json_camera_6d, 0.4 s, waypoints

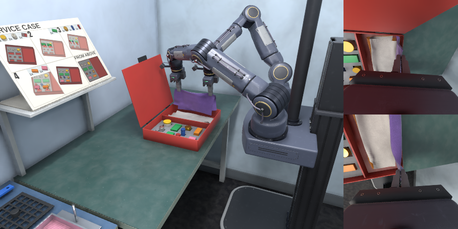R 217 -119 1410, 12 80 59, 41 -58 70, 2. L 45 -150 1488, 12 80 59, 42 -58 70, 2. Base. Camera 657, -3 -91 -42
{"right": {"position": [0.217, -0.119, 1.410], "rotation": [-0.902, -0.159, 0.401, 0.414, -0.579, 0.702], "gripper": 0.002}, "left": {"position": [0.045, -0.150, 1.488], "rotation": [-0.899, -0.160, 0.407, 0.420, -0.577, 0.701], "gripper": 0.002}, "base": [0.000, 0.000, 0.000]}

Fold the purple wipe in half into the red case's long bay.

{"right": {"position": [0.208, -0.087, 1.414], "rotation": [-0.901, -0.154, 0.406, 0.418, -0.554, 0.720], "gripper": 0.003}, "left": {"position": [0.035, -0.118, 1.491], "rotation": [-0.903, -0.156, 0.399, 0.415, -0.555, 0.721], "gripper": 0.003}, "base": [0.000, 0.000, 0.000]}
